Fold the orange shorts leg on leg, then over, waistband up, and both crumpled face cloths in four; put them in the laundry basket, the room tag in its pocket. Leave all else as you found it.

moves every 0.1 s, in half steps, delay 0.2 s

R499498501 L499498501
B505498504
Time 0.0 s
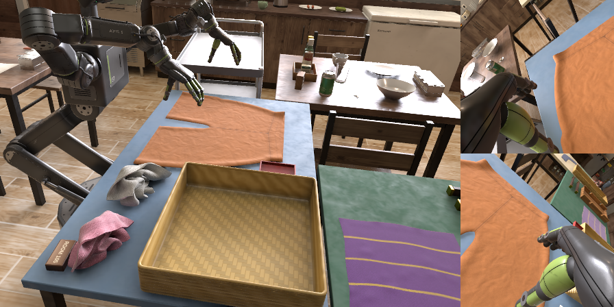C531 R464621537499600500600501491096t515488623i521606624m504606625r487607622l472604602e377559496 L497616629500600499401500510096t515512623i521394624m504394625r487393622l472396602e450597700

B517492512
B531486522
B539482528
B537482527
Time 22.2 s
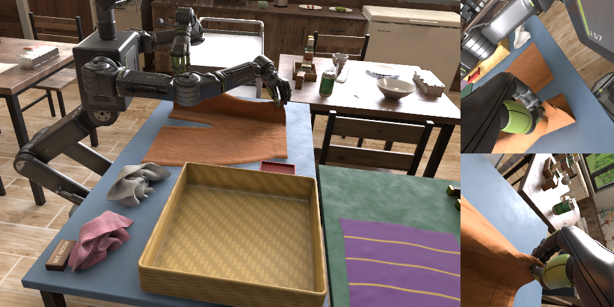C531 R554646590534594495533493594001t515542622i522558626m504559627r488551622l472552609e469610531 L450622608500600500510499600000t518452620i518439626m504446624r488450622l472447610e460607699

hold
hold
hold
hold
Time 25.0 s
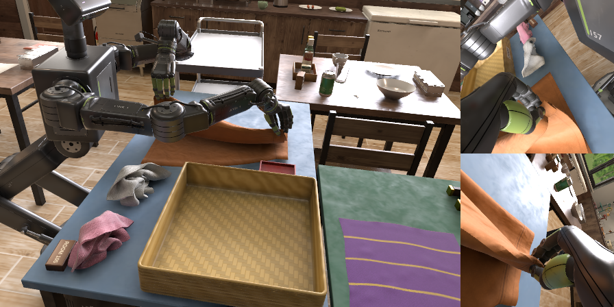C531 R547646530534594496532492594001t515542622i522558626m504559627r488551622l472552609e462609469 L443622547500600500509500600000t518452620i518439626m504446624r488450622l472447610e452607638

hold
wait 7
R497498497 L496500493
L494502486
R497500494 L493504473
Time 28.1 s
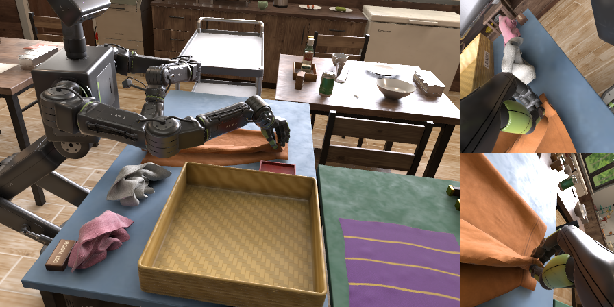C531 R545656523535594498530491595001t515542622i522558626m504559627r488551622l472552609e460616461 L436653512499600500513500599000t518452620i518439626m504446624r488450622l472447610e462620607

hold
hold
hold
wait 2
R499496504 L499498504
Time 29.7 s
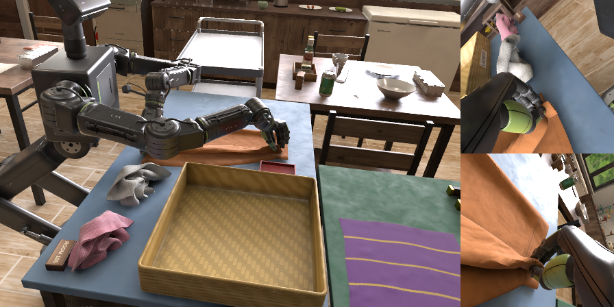C531 R544657522535594498530491595005t515539623i521558625m504559626r488556622l472558609e459616460 L436656511500600500513500599000t519455622i520440626m504445624r487444622l472443610e462622606

R494498491t500492500i500506500m500505499r500506500l500506500 L497500491t498511501i501495500m500494500r500495500l501495500
R496498493m500504500r500505500l500506500 L497500491t500506500i500495500m500495500r500494500l501494500
R496498493t500496500i500505500m500505500r500506500l500506500 L496498493t501503500i500495500m500496500r500494500l500494500
R496496493t500497500l500505500 L496498493t501503500i500495500m500496500r500495500l500495500
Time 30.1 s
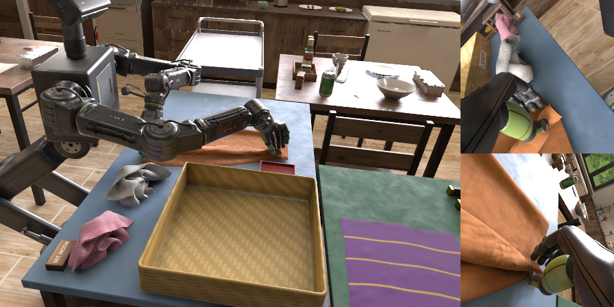C531 R544657520535594498530491595022t515528624i521565625m504565625r488564622l472566609e459617459 L436656509500600500513500599021t514472625i521436625m504435625r488436622l473434610e462622604

R496496490t500495500i500505500m500506500r500505500l500506500 L497498491t500504500i500495500m500495500r500495500l500495500
R496498490i500504500r500504500 L497498491t500504500i500496500m500496500r500496500l500495500
R496498493t500495500i500505500m500505500r500505500l500505500 L497498491t500504500i500496500m500496500r500495500l500495500
R494498494t500496500i500504500r500504500 L497498491t500504500i500496500m500496500r500496500l500496500
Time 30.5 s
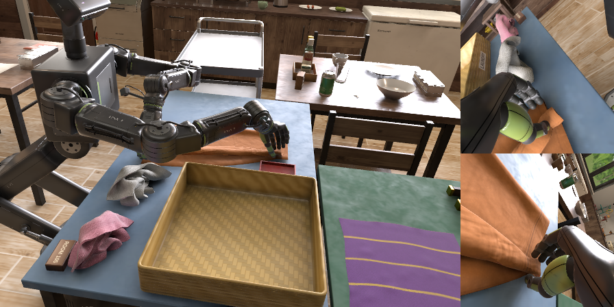C531 R543657518535594498530491595032t515524624i521570625m504571625r488571622l472573609e458617457 L436656507500600500513500599031t515476624i521430625m504430625r488429622l473428610e463622602

R496498493t500494500i500505500m500505500r500505500l500505500 L497498491t500505500i500495500m500495500r500496500l500496500
R496498490i500504500 L497498491t500505500i500495500m500495500r500496500l500496500
R496498490t500495500i500505500m500505500r500505500l501505500 L497500491t500505500i500496500m500496500r500496500l500496500
R494498491t500496500i500504500m500504500r500504500 L496500493t500505500i500496500m500496500r500495500l500495499
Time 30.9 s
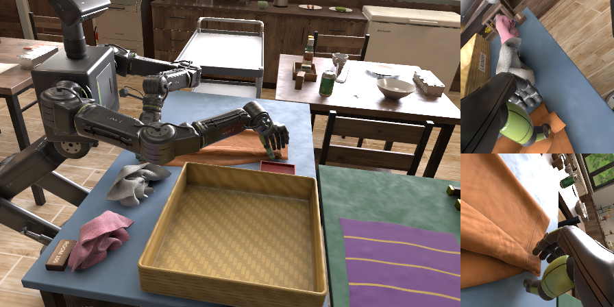C531 R543657516535594498530491595043t515518624i521576625m504576625r488576622l472578609e457617455 L435656505500600500513500599042t515482624i521424625m504424625r487424622l472422610e463622600

R496498493t500495500i500505500m500505500r500505500l500505500e497496494 L496498493t500505500i500495500m500496500r500495500l500495499
R496498493t500496500i500504500m500504500r500504500l500504500e496496493 L497498491t500505500i500495500m500495500r500495500l500495500
R496496493t500495500i500505500m500505500r500505500l500505500e496498493 L497498491t500504500i500495500m500495500r500496500l500496500
R494496491e496502493 L496498493t500504500m500496500r500496500
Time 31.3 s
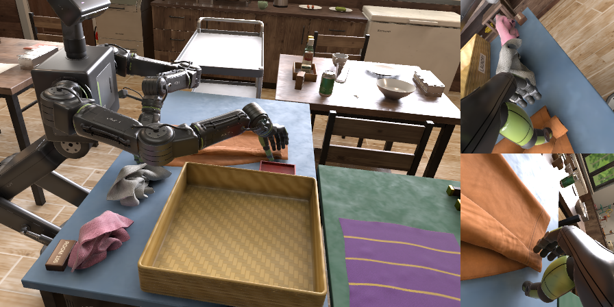C531 R542657514535594498530491595054t515513624i521581625m504581625r488582622l472584609e456616454 L435656502500600500513500599054t515488625i521419625m504419625r487418622l472416609e463622598

R496496493t501497500i500503500m500503500r500503500e497498494 L497496494i500497500m500497500r500497500l500498500
R497498497l500501500 L496498496
R499498499 L497498497
Rt500499500
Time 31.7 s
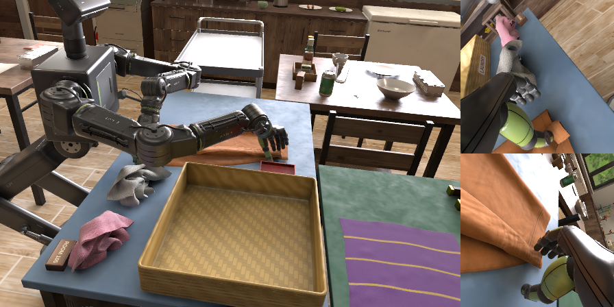C531 R542657512535594498530491595062t515509624i521585625m504585625r488586622l472588609e456616452 L435656501500600500513500599061t515491625i521415625m504415625r487414622l472413609e463622596

hold
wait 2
R499498501497500500500 L499498501499500499500
R499498501496500501500t500501500i500499500m500499500r500499500l500499500 L500500503496500499500t500499500i500501500m500501500r500501500l500501500
R501498501496500504500 L500500503493500501500
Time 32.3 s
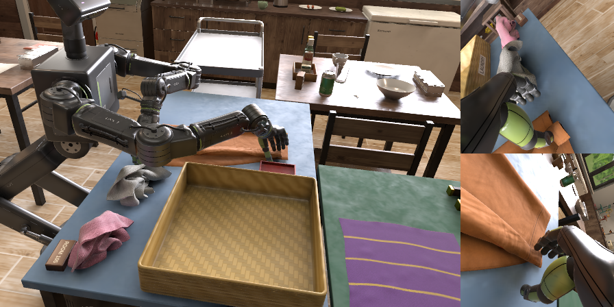C531 R542657511535594497530492595063t515508624i521586625m504586625r488586622l472588609e456616452 L435656500500600500513500599062t515491625i521415625m504415625r487414622l472412609e463621596

R503500500493500507500t500504500i500498500r500494500l500494500 L501500501491500503500t500496500i500502500r500506500l500505500
R503500497490500507500t500513499i500494500m500497500 L501500499490500501500t501488499i499506500m500503499l500505500
R501498496490500507500t500505500i500497500m500499500r500495500l500496500 L500500497489500500500t500496500i500503500m500502500r500505500l500504500
R500498494490500507500t501517498i500489500m500494500r500496500l500497500 L497498497487500501500t501483497i500510499m500507499r500504500l500504500
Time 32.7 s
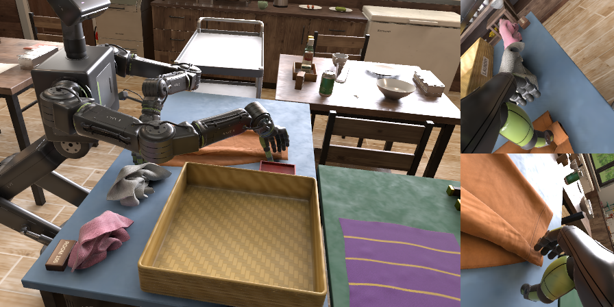C531 R542658511531595492530498595056t515513624i521583625m504584625r488581622l472582609e457615456 L435657500499600494513506599055t515487624i521417625m504416625r487419622l472417609e462624598

R500496494489500506500t500500501i500499500m500499500l500497500 L499498496487500501500t500499500i500501500m500500501
R500496494489500506500t500509499i500494500m500497500r500497500l500497500 L497498494489500503500t500491499i500505500m500503500r500504500l500504500
R500498492489500506500t499494501i500499500m500496500r500499500l500499500 L497498491490500501500t499506501i500500501m500503500r500501500l500501500
R500498492490500504500 L497500491490500501500i500501500m500504500l500499500
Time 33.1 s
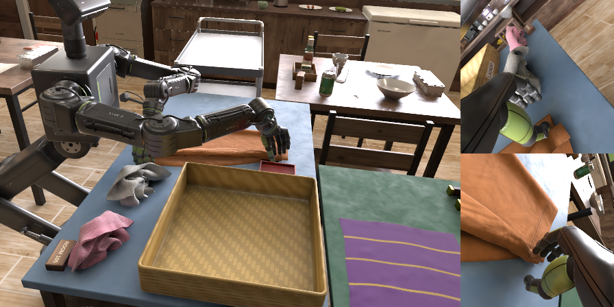C531 R543657509526595485530506595043t516522624i521578625m504581625r488577622l472579609e459612459 L435657498498599485513515598042t515478624i521423625m504419625r487423622l472421609e461628601

R500496492493500504500t500496500i500498500m500495500r500498500l500498500 L497500491490500501500t500504501i500502500m500505500r500501500l500501500
R499496493493502504500t500504500m500501500r500495500l500495500 L497498491490500501500t500496500i500503499m500499500
R497498494493500504500t501511498i500495499m500501500 L497498491492500500500t500499500i500501500m500502500
R499498493491500503500t500504500i500498500m500499500r500495500l500495500 L497498491492500500500t500498500i500502500m500504500r500503500l500503500
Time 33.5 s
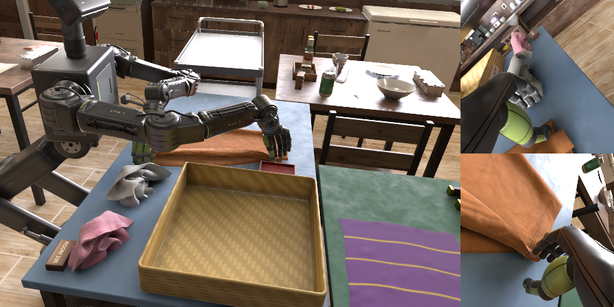C531 R543657507523595479530513594041t515520624i521575625m504576625r488575622l472577609e460611462 L435657496497597478513522597040t515480624i521426625m504424625r487424622l472423609e460632602

R497498491491500503500t500498500m500497500r499500500l501500500 L497498491493500501500t501494499i500503500m500503500r500506500l500505500
R497496491493500504500m500496500r500501500l500501500 L497498491493500501500t500499500i500502500m500503500r500502500l500502500
R499496493494500503500t500508499i500495500m500499500r500498500l500498500 L496498490493500501500t501492498i500505499m500502499r500505500l500505500
R497496494494500503500t500501500i500499500 L496498490494500500500t500501500i500501500m500501500r500500499l501500500
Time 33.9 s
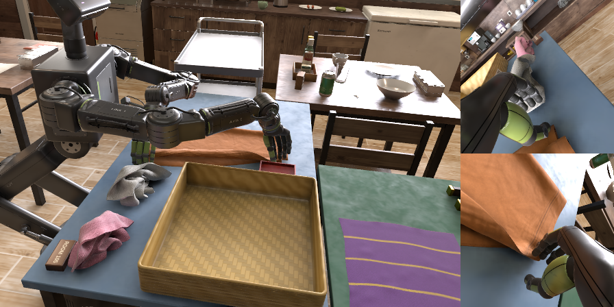C531 R543657505520594474530519594036t515522624i521573625m504574625r487572622l473574609e461609464 L435657494496596473513527595033t515476624i521428625m504427625r488429622l472427609e460634602

R497496491494500503500t501512498i500493499m500497500r500496500l500496500 L497498491494500500500t500493499i500504500m500502500r500500499
R497496491494500503500t500496501i500501500r500501500l500501500 L496498490493500501500t499501501i500499501m500500501r500498500l500499500
R497498494494500503500t500497501i499500500m500501500r500498500l500498500 L497498491494500500500t500494499i500504499m500502499r500500501
R499498496t499494501i500502500m500499500r500502500l500502500 L497496494494500500500t500505501i500499500m500501500
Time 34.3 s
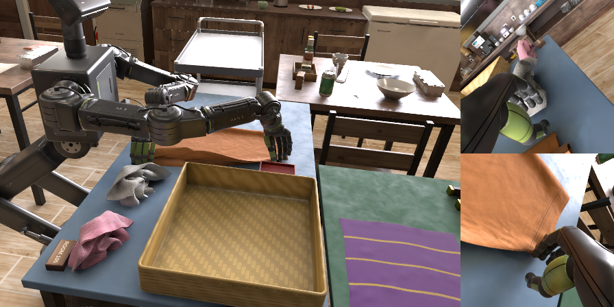C531 R543657503518594470529524593025t516530623i521568625m504571625r488569622l472571609e461608466 L434657491495595468512532594026t515472623i521431625m504429625r487429621l473427609e459636601

R497496497i500501500r500501500 L497498497
R497496500499500501500
L497498500
hold
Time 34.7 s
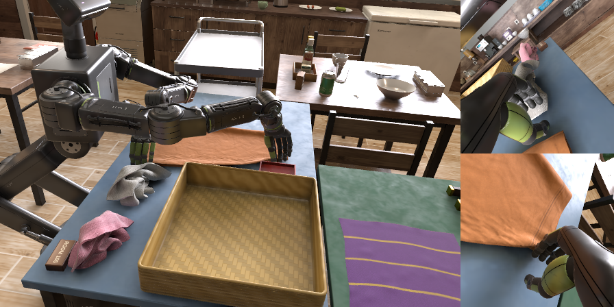C531 R543657501517593469529526592031t515524624i521570625m504571625r487570622l472572609e461608466 L434656490495594466512534593030t515476624i521431625m504430625r488430622l472427609e459637600

hold
R499488499501502499500t500499500r500501500l500501500 L500490503503498500500i500499500m500499500r500499500l500499500
R497476494503504500500t500497500i500503500m500502500r500503500l500503500 L500476506504498499500t500503500i500497500m500497500r500497500l500497500
R496454490506508500500 L500456511509496497500
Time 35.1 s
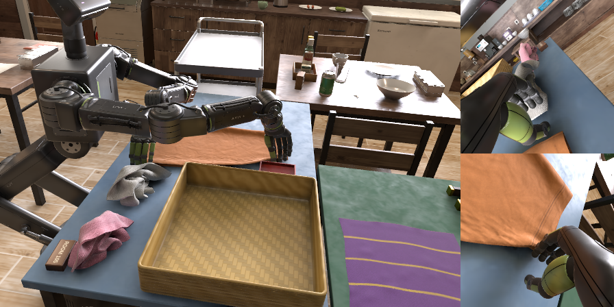C531 R543657501517593469529525592031t515524624i521570625m504570625r487571622l472573609e461608466 L434656490495594467512533593031t515476624i521430625m504430625r488430622l472427609e459637600

R493438490508512500500t500495500i500505500m500505500r500505500l500504500 L501442516513494499500t500505500i500495500m500496500r500495500l500496500
R490436490511516500500r500503500l500503500 L505440523516490499500m500497500
R489446491513518499500t500495500i500504500m500505500r500504500l500504500 L510448530518486499500t500505500i500495500m500496500r500496500l500496500
R486460497513520499500e489482469 L515462541514480500500t500503500i500497500m500497500
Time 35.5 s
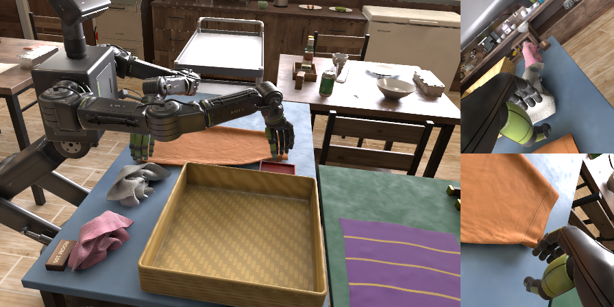C531 R542646499514595473537520591041t515519624i521575625m504575625r487575622l472577609e460604463 L435646493498597475508525596040t515481624i521425625m504425625r487424622l472423609e462627598

R483474503511522500500t500496500i500504500m500504500r500504500l500504500 L521474550510474501500t500504500i500496500m500496500r500496500l500496500
R477480505508524500500 L528482562508472503500
R473484507508526500500t500496500i500504500m500504500r500504500l500504500 L532484570510472501500t500504500i500496500m500496500r500496500l500496500
R469484505510524499500 L538486575511472503500
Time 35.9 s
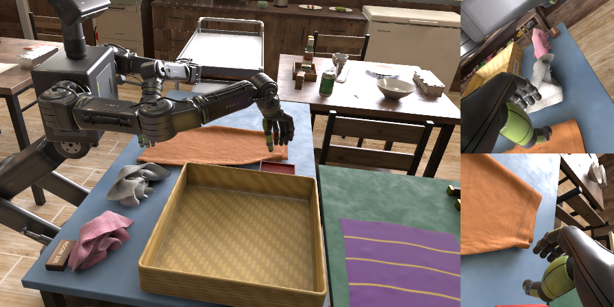C531 R538640499511597479551513585049t515515624i521579625m504579625r487579622l472581609e457601455 L440640504500599483490517598049t515485624i521421625m504421625r487420622l472419609e463619605

R465486507511524500500t500495500i500504500m500504500r500504500l500504500 L540486578510470501500t500504500i500496500m500496500r500496500l500496500e488474568
R462488510511524500500 L545490580508470503500t500503500e482478571
R460490511508526500500t501496500i500504500m500504500r500504500l501504500 L547490580508472503500t500505500i500496500m500496500r500496500l500496500
R459492510508526500500r500503500 L547492577510472501500l501498500
